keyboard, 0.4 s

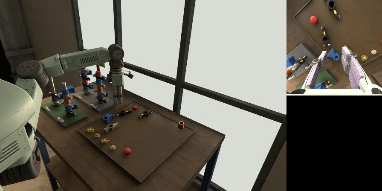R -127 479 863, -1 100 -1, 21 -1 -98, 44. Base. Camera 1443, 1 47 88, 100 -2 0

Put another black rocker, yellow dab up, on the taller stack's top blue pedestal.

> d99 f41 w34 q26 l1
